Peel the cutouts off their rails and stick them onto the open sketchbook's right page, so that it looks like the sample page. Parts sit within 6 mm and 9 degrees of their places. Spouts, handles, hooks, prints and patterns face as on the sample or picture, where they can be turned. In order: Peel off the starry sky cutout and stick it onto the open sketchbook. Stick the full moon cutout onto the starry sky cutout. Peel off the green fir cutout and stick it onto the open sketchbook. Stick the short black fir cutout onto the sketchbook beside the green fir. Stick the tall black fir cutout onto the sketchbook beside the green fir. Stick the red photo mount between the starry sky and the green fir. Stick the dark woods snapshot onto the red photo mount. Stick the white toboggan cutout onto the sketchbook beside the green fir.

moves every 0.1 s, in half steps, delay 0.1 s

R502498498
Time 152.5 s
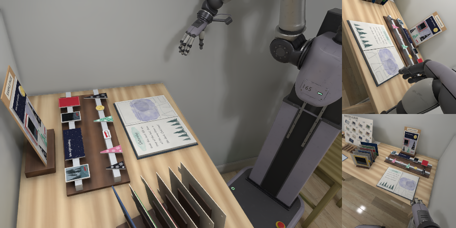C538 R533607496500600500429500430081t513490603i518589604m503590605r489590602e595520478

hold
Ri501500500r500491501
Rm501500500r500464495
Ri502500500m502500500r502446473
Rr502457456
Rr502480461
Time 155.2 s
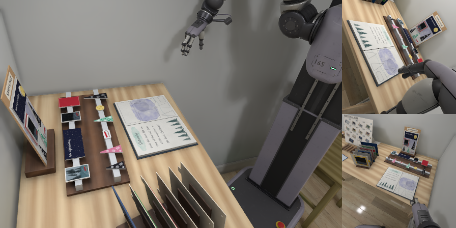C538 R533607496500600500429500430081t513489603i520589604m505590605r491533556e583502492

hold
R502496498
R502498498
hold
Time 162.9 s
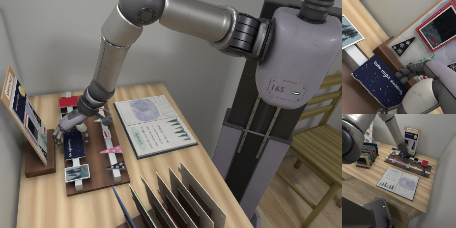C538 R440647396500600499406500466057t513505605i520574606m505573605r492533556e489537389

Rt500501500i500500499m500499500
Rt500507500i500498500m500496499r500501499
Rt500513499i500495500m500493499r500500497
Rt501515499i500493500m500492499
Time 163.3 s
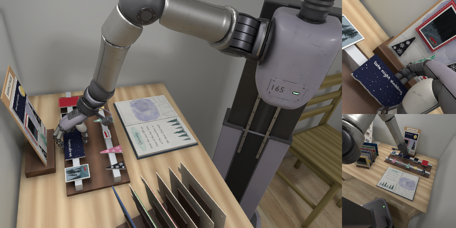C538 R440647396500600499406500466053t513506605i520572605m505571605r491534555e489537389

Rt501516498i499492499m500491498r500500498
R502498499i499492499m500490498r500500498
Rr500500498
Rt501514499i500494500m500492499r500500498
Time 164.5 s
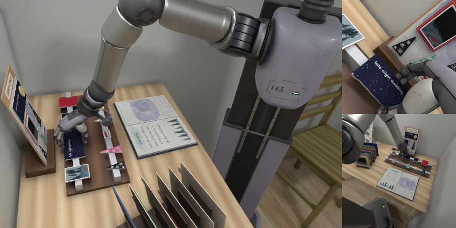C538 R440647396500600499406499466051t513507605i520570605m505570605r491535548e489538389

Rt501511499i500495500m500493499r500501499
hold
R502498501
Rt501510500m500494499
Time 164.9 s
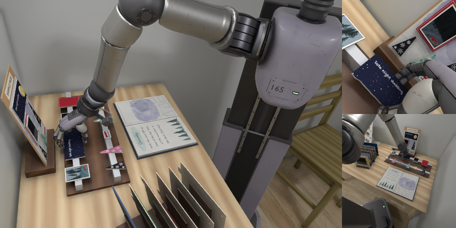C538 R440647396500600499406500466050t513508604i520570605m505570605r491536547e489538389

Rt501509500i499496500
Rt501508500
hold
Rt501510499
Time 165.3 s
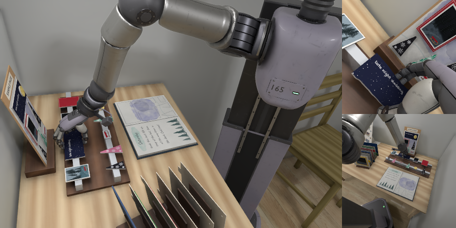C538 R440648396500600499406500466050t513507605i520570605m505570605r491536547e489538389

hold
Ri500495500m500494499
hold
hold
Rt500508500i500497500
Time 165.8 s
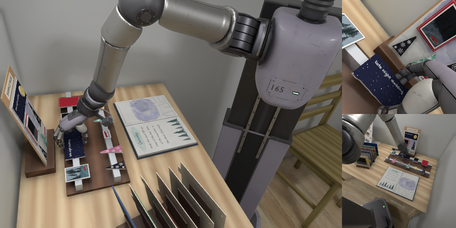C538 R440648396500600499406500466050t513508604i520570606m505570605r491536547e489538389

Rm500495499
R504494499t500507500r500500501
Rt500508500
R504494501t501510499i500496499m500494499
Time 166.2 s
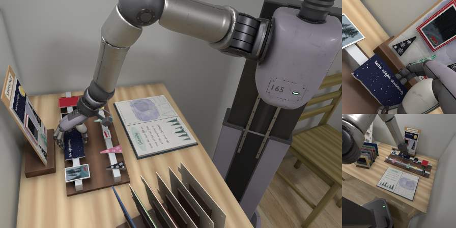C538 R440647396500600499406500466050t513507605i520570606m505570605r491536547e489538389

Rt501511499i500495499
Rt501512499m499493499r500500499
Rt501511499
Rt500509500m500494499
Rt500508500i499496500
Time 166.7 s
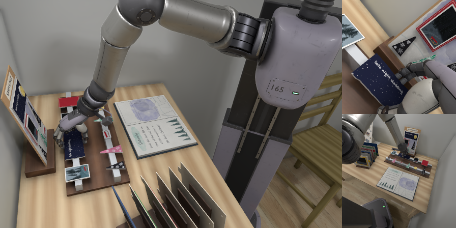C538 R440647397500600499406500466050t513508604i520570605m505570605r491536547e489538389

Rt500507500m500495499
Rr500500501
Rt501510499i500495500m500493499
Rt501511499
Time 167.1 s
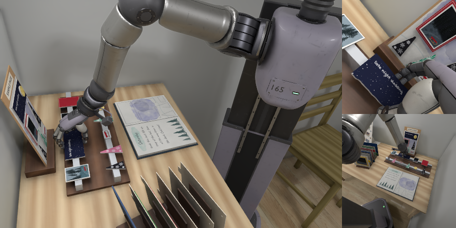C538 R440647396500600499406500466051t513507605i520571605m505571605r491536547e489537389

Rt501512499i500494500m500492499
Rt500511499r500500499
Rt500510500i499495500m500493499
Rt500509500
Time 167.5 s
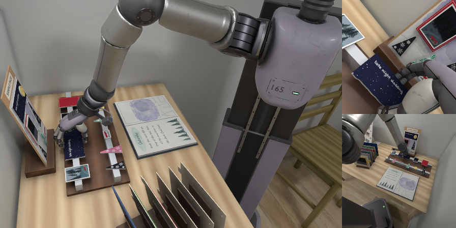C538 R440647397500600499406500466050t513508605i520571605m505570606r491536547e489537389

Rt500508500
Rt500509499i500495500
Rt501512499i500494500
Rt501514499i500493500m499491498
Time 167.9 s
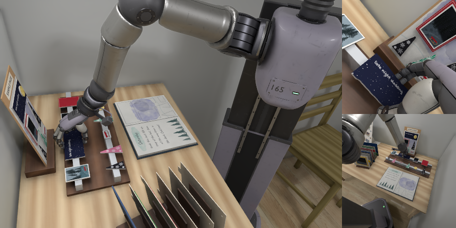C538 R440647397500600499406500466050t513508605i520571605m506570606r491536547e489537389

R502498499t501512499i500494500m499492498
hold
Rt500511499
Rt500510500i499495500m500493499
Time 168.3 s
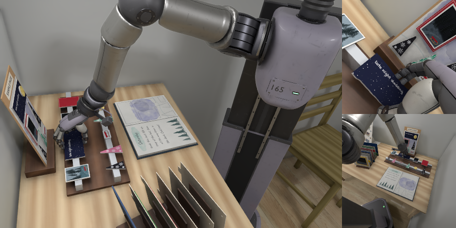C538 R440648396500600500406500466050t513508605i520570606m505570605r491536547e489538389

R502496501t500509499m500494499
Ri499496499
hold
Ri500496500
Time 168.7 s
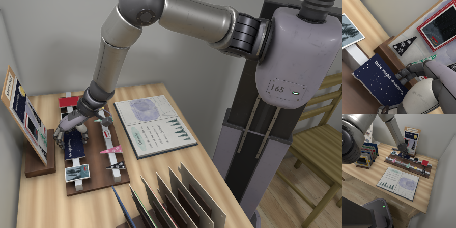C538 R440648396500600499406500466050t513508605i520570606m505570605r491536547e489538389

Rt501508500i500497500m500495499
Rt501507500r500500501
hold
Rt500507500
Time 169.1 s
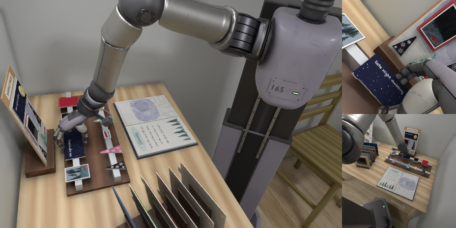C538 R440648396500600499406500466050t513507605i520570605m505570605r491536547e489538389

Rt500508500
Rt500509500
R504492501
R504488501t500510499i500496500m500494499
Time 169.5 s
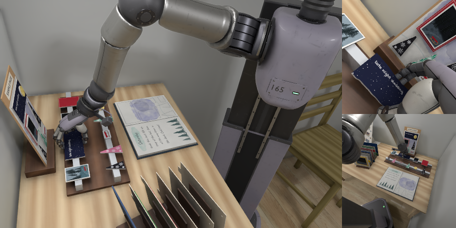C538 R440648396500600499406500466050t513508605i520570605m505570605r491536547e489538389

R504486501
R504484499t500511499i500495500m500493499r500500499
R504484499t500513499
R504484501i499494500
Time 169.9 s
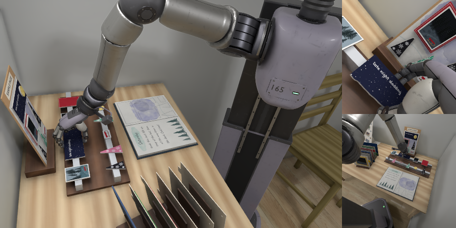C538 R440646396500600499406499466051t513507604i520571605m505571605r491536547e489537389

R502484501
R502482501
R502480501t501508499i500495499m500493499
R500476500t501503500i500497500m500496500r500500501
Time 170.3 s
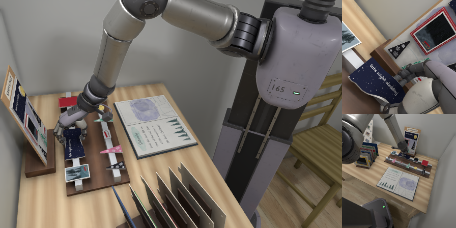C538 R440643397500600500406499466038t513515604i519566605m505565605r491536547e490534389

R500468500i500497500m500496500
R502458501t500499500r500499503
R504462499r500499503
R502470499i501499500m500499500r500499503
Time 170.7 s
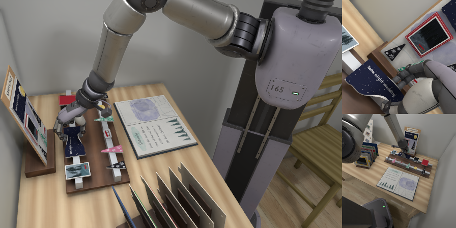C538 R440639397500600499406500466033t513516604i519563605m505561605r491536549e491531390

Rr500499503
Rr500499503
Rt500501500
R504498501t500498500i500504500m500506500r500499504
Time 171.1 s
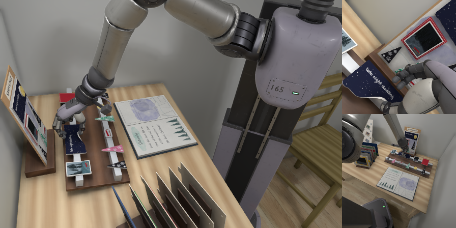C538 R439637396500600499406499466034t513515604i520562605m505560605r492534552e492529390

Rt500494500i500507500m500509500
Rr500500502
hold
hold
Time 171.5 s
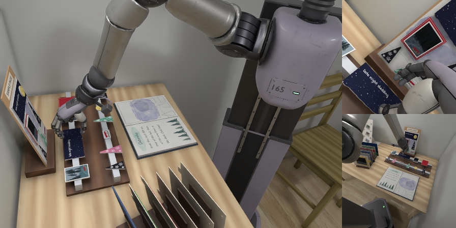C538 R440637397500600499406499466046t513510604i520568605m505568605r492534556e492529390

hold
hold
R502500499
hold
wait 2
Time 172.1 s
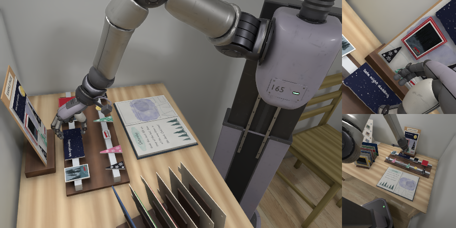C538 R440637397500600499406499466047t513509604i520569605m505569605r492534555e492529390

hold
hold
hold
R500500500
hold
hold
R502500499
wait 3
R502502501t500497500i500504500m500504500
R502506501t500491500i500510500m500510500
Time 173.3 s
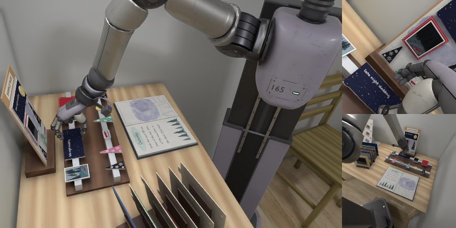C538 R440638396500600499406499466047t513509604i520569605m505569605r492534555e492529390

R500510500t500491500m500509500
R500514500
R500518500
R500520500
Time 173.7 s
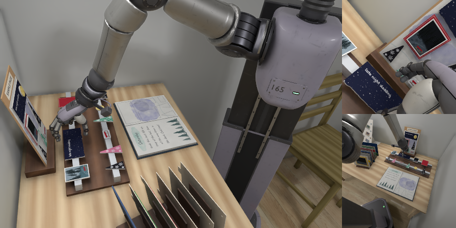C538 R439639396500600499406500466065t513501604i520578605m505578605r492534555e491530390

R501520498
R502520501
R502520501
R502520501
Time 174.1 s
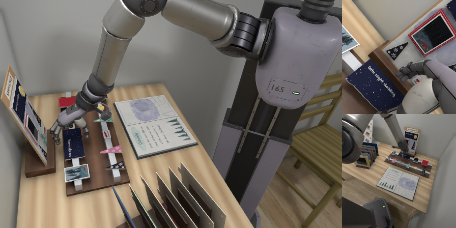C538 R439643396500600499406500466066t513500604i520579605m505579605r492534555e490533390

R500518500
R501516498
R500514500
R502510499
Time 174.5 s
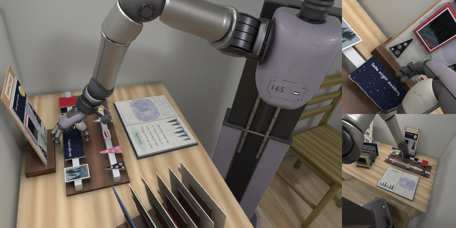C538 R439646396500600499406500466066t513500604i520579605m505579605r492534555e489536389

hold
hold
hold
hold
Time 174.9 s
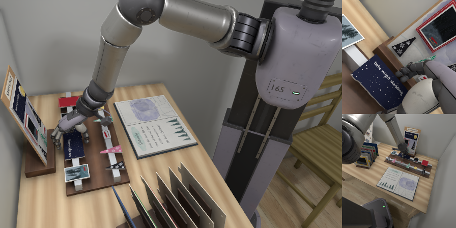C538 R439647396500600499406499466066t513500604i520579605m505579605r492534555e488538389

Rt500509500i500491500m500491500
Rt500503500i500499500m500499500
Rt500509500i499496500m500496500r500500499
Rt500501500i500495500m500495500r501500500
Ri500495500m500495500r500500501
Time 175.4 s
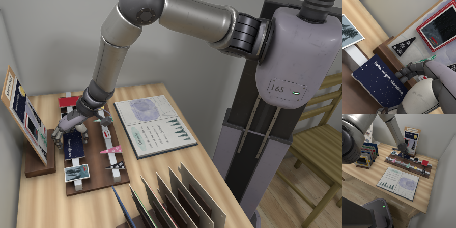C538 R439647396500600499406500466056t513505604i520574605m505574605r492534555e488538389

Rt500499500i500495500m500495500r500500501
Rt500503500i500499500m500499500
Rt500511500i500497500m500497500r500500498
Rt501518499i499494500m500494499
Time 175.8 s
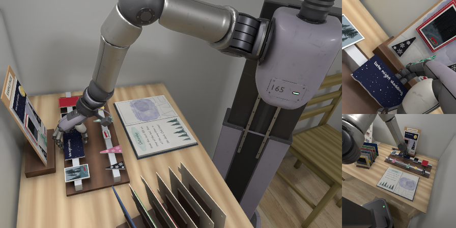C538 R439647396500600499406500466052t513505604i520570605m505570605r492534556e488538389

Rt501521498i499491499m500492498r500500497
Rt501519498m500492498
Rt501520497i499490499m500490498r500500498
Rr500500498
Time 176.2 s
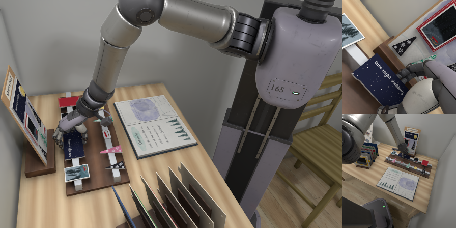C538 R439648396500600500406500466048t513508605i520568605m505569605r492534553e488538389

Rr500500498
Ri500491499r500500498
hold
Rm500492499r500500498
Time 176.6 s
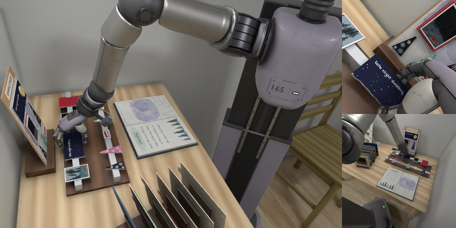C538 R439648396500600499406500466048t513508604i520568605m505568605r492534550e488538389

hold
hold
R501498498t501524496i499490499m499491498r500501498
Rt501525496i499489499
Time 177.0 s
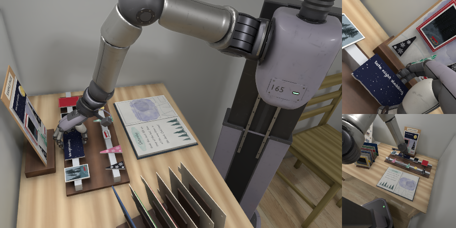C538 R439648396500600499406500466048t513508604i520568605m506568605r492534549e488538389

hold
R502498501t501524496r500501499
R502496501t501522497i499490499
hold
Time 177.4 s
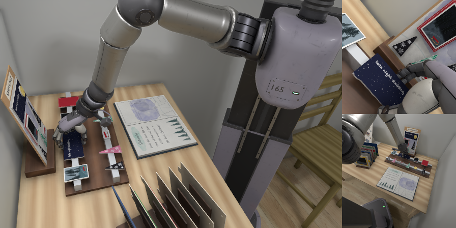C538 R439648396500600499406500466047t513508604i520568605m505567605r492535547e488538389

Rt501520497i499491499m500493498r500501500
Rt501519498m500493499
Rt501518498i500492499
hold
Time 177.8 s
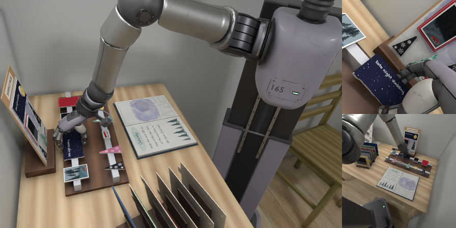C538 R439648396500600499406500466047t513508604i520568605m505568605r492536547e488538389

hold
hold
hold
R504494501
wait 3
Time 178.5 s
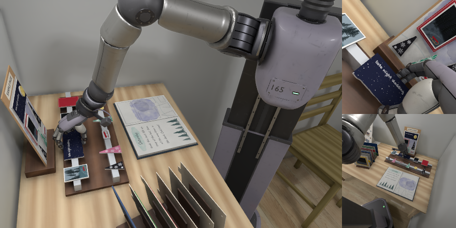C538 R439648396500600499406500466047t513509605i520569605m505568605r492536547e488538389

R502492501
R502490501
hold
R502490499t501520497i499490499m500492498
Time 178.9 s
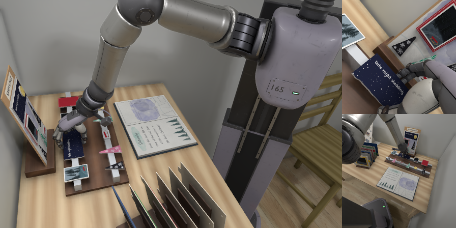C538 R439647396500600499406500466048t513508605i520569605m505568605r492536547e488538389

R502490499t501522497m500491498
R502488499t501523496i499489499
R502488499
R502490499
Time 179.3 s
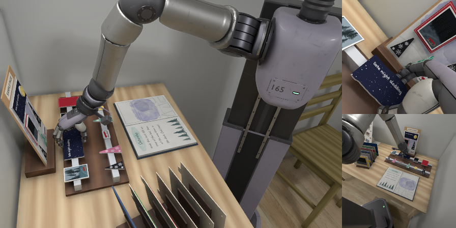C538 R439646396500600499406499466047t513508605i520568605m505567605r492536547e489537389

R500494500t501521497i499491499m500494499
R500496500t501516498i499495500m500497500
R498498499502500499500t501511499i500499500m500499500
R499498498t500506500i500503501m500503501
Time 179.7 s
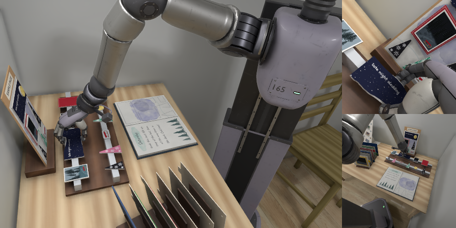C538 R440644397500600499406499466039t513511604i519563605m505563604r492536547e489535390

R499498498t500503500m500503501
Rt500501500i500503500m500504500r500499501
Rt500501500m500503500r500499502
Rt499500500r500499503
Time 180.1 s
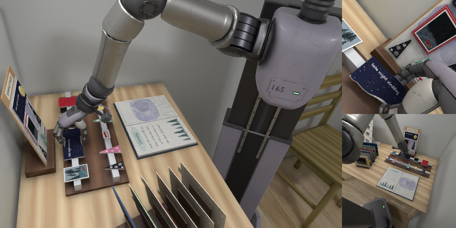C538 R439644396500600500406500466043t513511604i519566605m505565605r492536547e490535390

Rt500501500r500499503
Rt500505500i500499500m500501500
R500496500t500509500i500497500m500498500r499500500
R500494500t501510499i500496500r500501498
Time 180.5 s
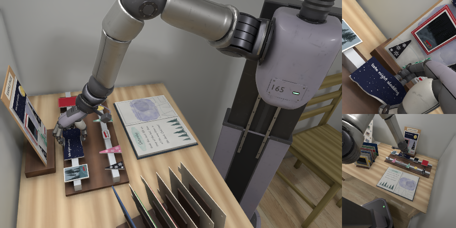C538 R439644396500600500406500466044t512510604i520567605m505566605r492535550e490535389

R500492500i500497500
R498492499t500510499i500495500m500496500r500501498
R499490498t500506500
R501488498t500503500i500498500
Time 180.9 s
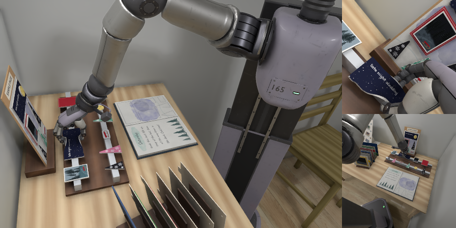C538 R439643397500600500406500466034t513515604i520562605m505563605r492536548e490534390

R501486498t500501500m500500499r500499501
R501482498t500499500i500501500m500501500r500499503
R502480499i500502500
R504478501t500498500r500499503
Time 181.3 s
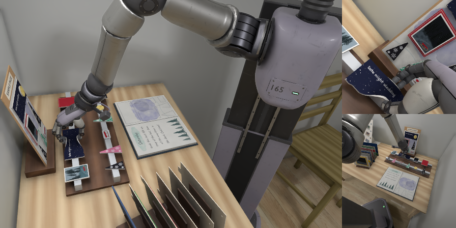C538 R439642396500600500406500466033t513516604i520562605m505562605r491535550e490533390

R506476502m500501500r500499503
R504472501t499497500i500504500m500504500r500499504
R504470501t499497500r500499504
R504476501
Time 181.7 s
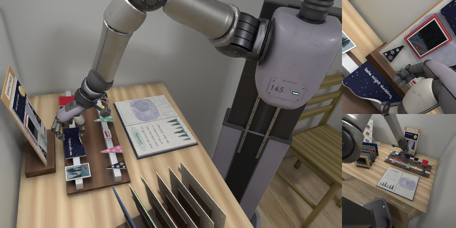C538 R439639396500600500406500466038t513514605i520565605m505565605r491534554e491530390

Rt500499500i500501500r500500501
hold
R500498500
hold
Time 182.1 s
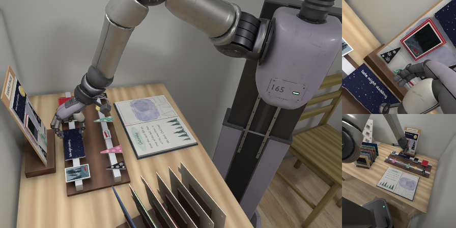C538 R439637396500600500406500466042t513512605i520566605m505566605r491534555e492528391

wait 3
R502500499
hold
R502500499
hold
hold
R501502498t500492500i500508500m500508500
R502506499t500488500i500512500m500512500
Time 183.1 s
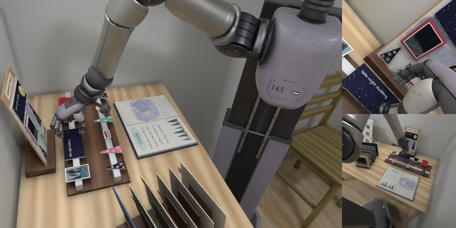C538 R439637396500600500406500466042t513512605i520566605m505567605r491534555e492528391

R502512501
R502516501
R502518501
R504520499
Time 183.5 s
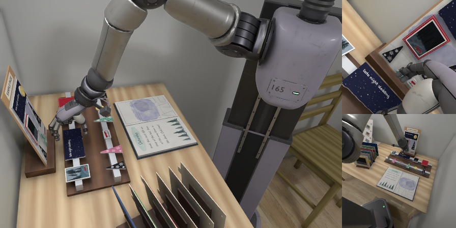C538 R439639396500600500406500466065t513501605i520578605m505578605r491534555e491529391

R504520499
R504520499
R502520501
R502520501
